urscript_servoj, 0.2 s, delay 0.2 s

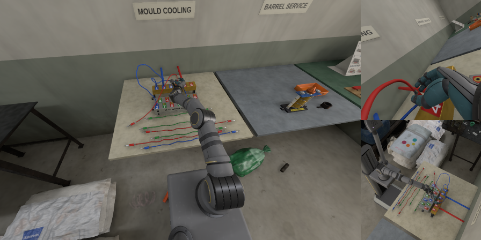R joints 3 74 30 46 43 -42 24, 811 47 151, 94 30 -15, 29 -96 -5, 16, tips 12 25 104, 21 54 105, 6 54 105. Torso joints 558. Base. Head -9 52. Camera 13 146 674, 62 -9 -78, -15 -99 0
servoj([0.0455, 1.2957, 0.5265, 0.8024, 0.7525, -0.7311, 0.4191])
rq_move(204)
set_thumb([0.012, 0.025, 0.104])
set_index([0.021, 0.054, 0.105])
set_middle([0.006, 0.054, 0.105])
set_torso([0.558])
set_base([0.000, 0.000, 0.0000])
set_head([-0.1489, 0.8991])

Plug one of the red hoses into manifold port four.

servoj([0.0353, 1.2823, 0.5141, 0.7987, 0.7490, -0.7430, 0.3900])
rq_move(201)
set_thumb([0.013, 0.025, 0.104])
set_index([0.020, 0.055, 0.105])
set_middle([0.006, 0.055, 0.105])
set_base([0.000, 0.000, -0.0003])
